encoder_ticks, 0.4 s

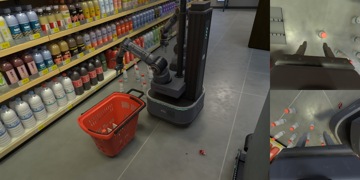R joints -56 12 -82 121 -9 48 101, 321 -340 482, 0 -1 -100, -87 50 0, 58. L joints -6 68 6 66 -41 45 44, 637 93 314, 20 2 -98, 14 -99 1, 58. Torso joints 31. Base. Camera -654 1373 1198, 55 -65 -52, -79 -61 -8
1409,2187,1116,3429,1950,2599,3192,58,1976,2816,2117,2796,1580,2565,2544,58,31,0,0,2048

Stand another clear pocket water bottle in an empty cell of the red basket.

1410,2187,1116,3429,1950,2599,3192,58,1946,2909,2139,2683,1574,2588,2469,58,31,0,0,2048
